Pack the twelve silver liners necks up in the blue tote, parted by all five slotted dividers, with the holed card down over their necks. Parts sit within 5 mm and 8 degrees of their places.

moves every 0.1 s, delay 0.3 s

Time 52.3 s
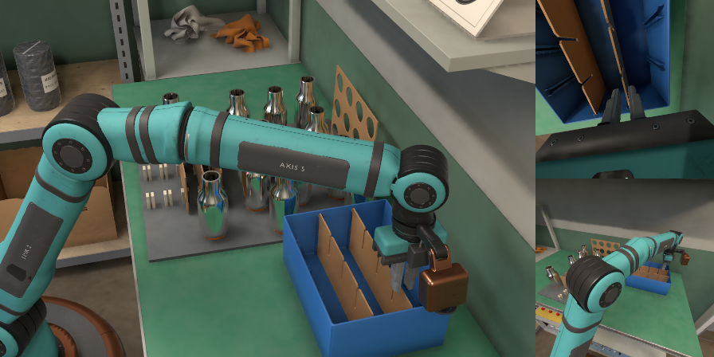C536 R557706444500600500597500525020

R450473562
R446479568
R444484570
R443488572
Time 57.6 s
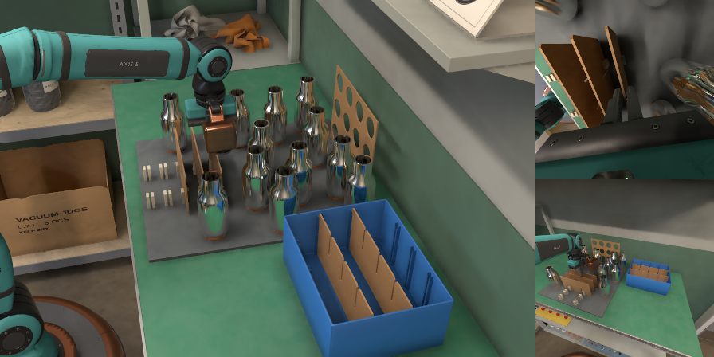C536 R467713561500600500598500522002

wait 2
R499485499
R499470499
R499449499
R499434499
R499425499
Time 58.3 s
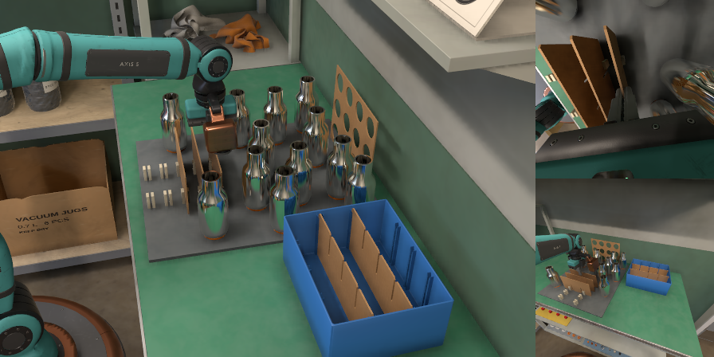C536 R467713561500600500598500522002

R499421499
R499423499
R500426499500501500500
R503434494500503500500
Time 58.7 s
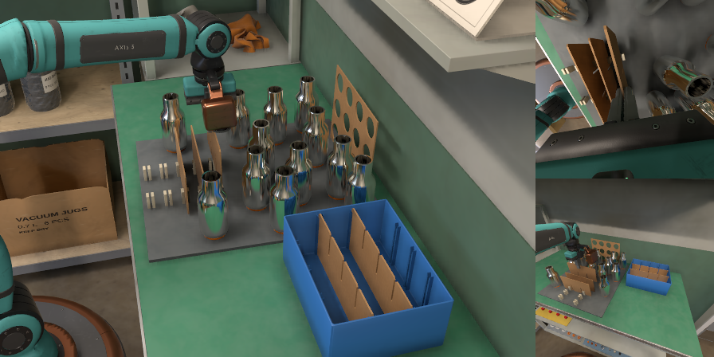C536 R467697561500600500598500522002

R508442487500507500500
R517450475500513500500
R527456463500518500500
R537465449499524500500
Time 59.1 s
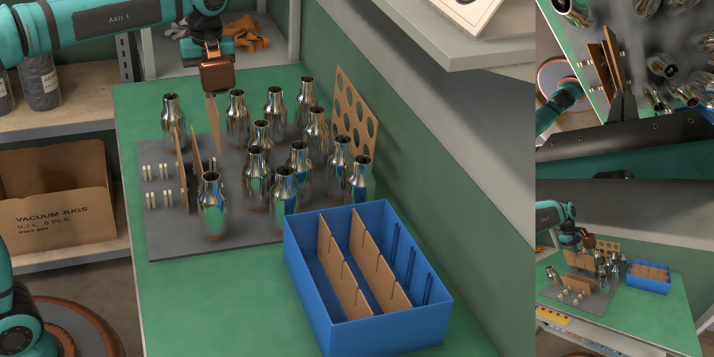C536 R467674561500600500598500521002

R545474438499527500500
R550485430499529500500
R553495426499529500500
R555504424498528500500
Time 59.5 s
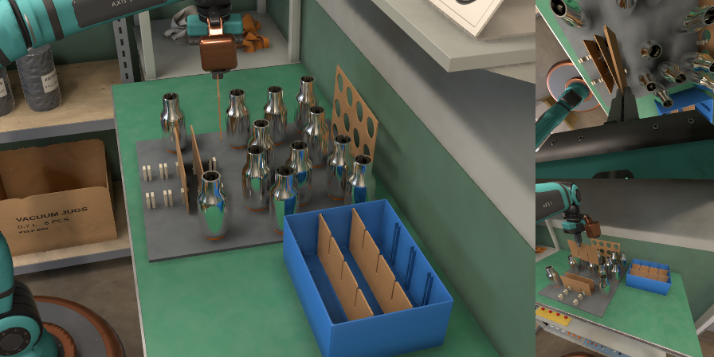C536 R474660552500600500600500506002

R555510424498528500500
R555515424498527500500
R554518425498527500500
R554521425498527500500
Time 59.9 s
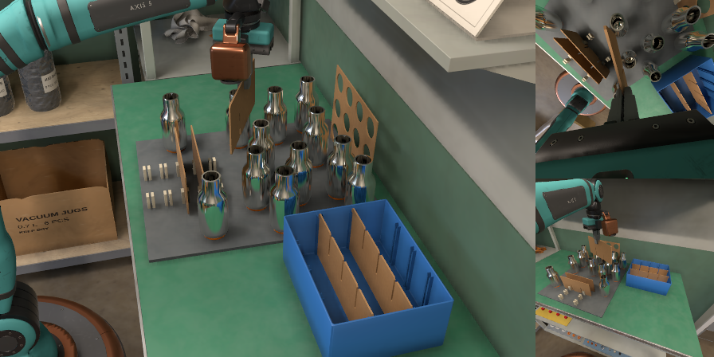C536 R489657531499600500597501476002

R554521426498527500500
R554522426499527500500
R554523426499527500500
R553523426499528500500
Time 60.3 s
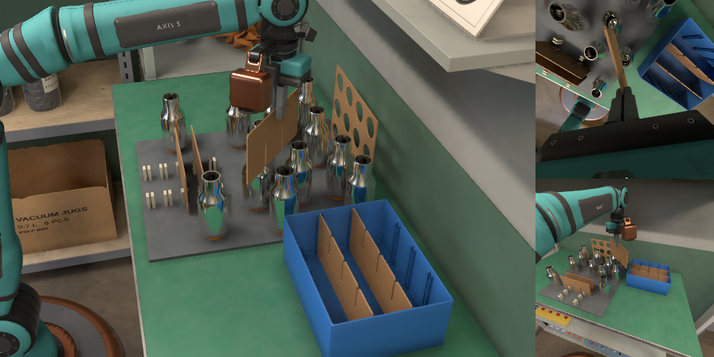C536 R506662509498600499587501450002

R553523426498528500500
R553523426498529500500
R553522427499529500500
R552523429499528500500
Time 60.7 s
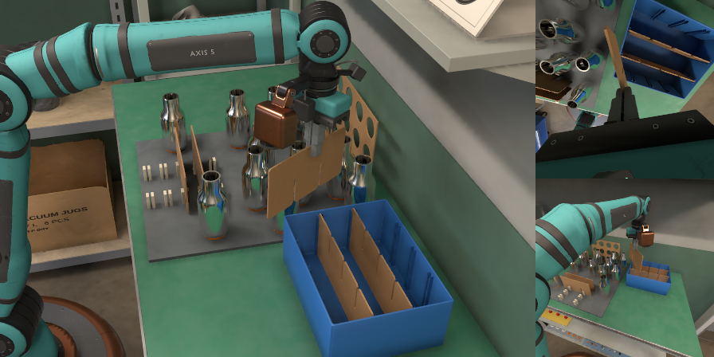C536 R522669487497600499570501428002

R550522433499526500500
R542519443499521500500
R532515456499516500500
R519509473499510500500
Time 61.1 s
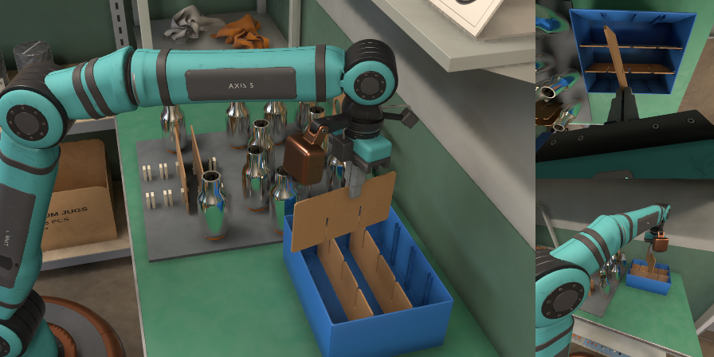C536 R538676465496600499545501411002

hold
hold
hold
R499499500
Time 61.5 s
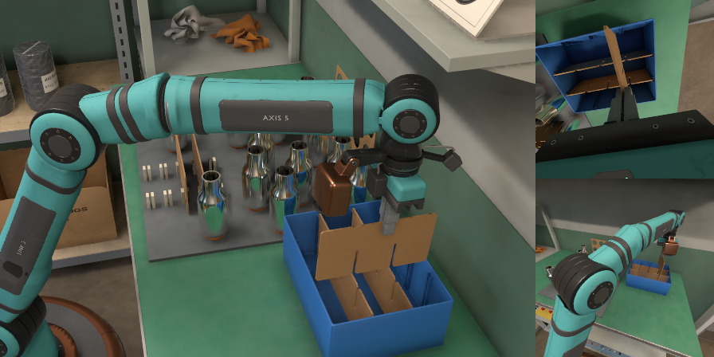C536 R550681450496600499527500404002

hold
hold
hold
R498498502
hold
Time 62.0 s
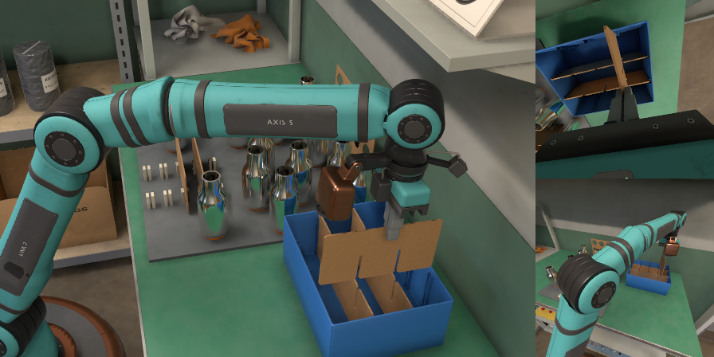C536 R550682448496600499525500403002

hold
hold
R499498501
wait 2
R500501501
R500505502
R501510502
R501514502
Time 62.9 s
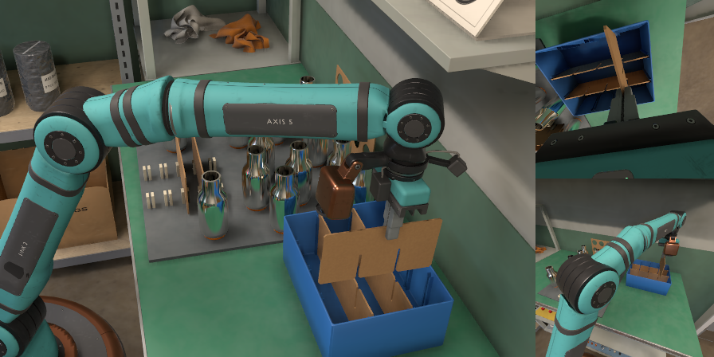C536 R550682449496600499525500403002

R502515501
R503514501
R502511501501500499500
R499510501501500498500
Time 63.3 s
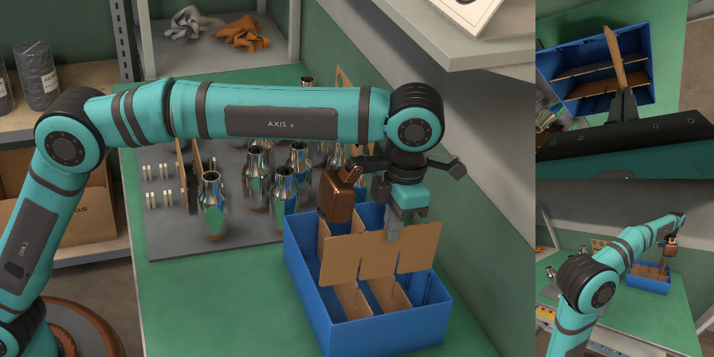C536 R551684449496600499525500403002

R497512500501500497500
R495515500501500496500
R496513500
hold
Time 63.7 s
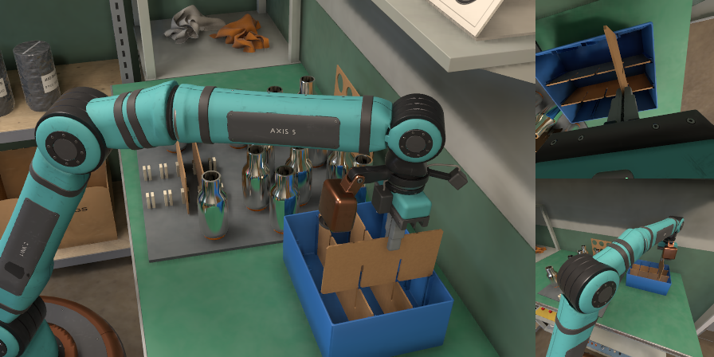C536 R552689449496600499525500403002

hold
hold
hold
hold
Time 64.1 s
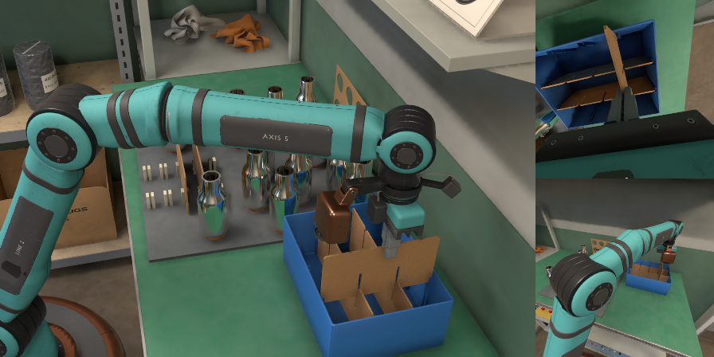C536 R551693449500600500525500403002

R498510501
R498522501
R498537501
R499545501
R499544501
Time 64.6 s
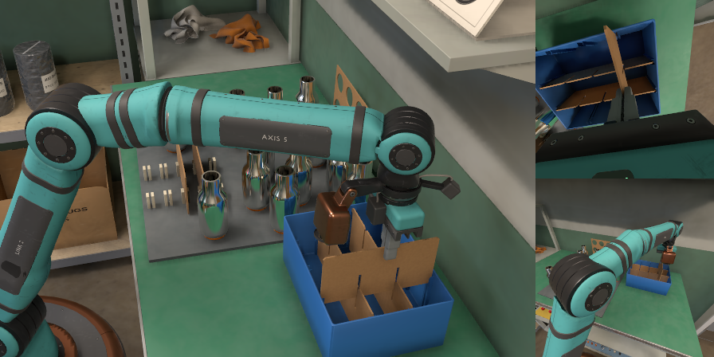C536 R551693449500600500525500403002

R499539501
R498530501
R498522501
R499513501
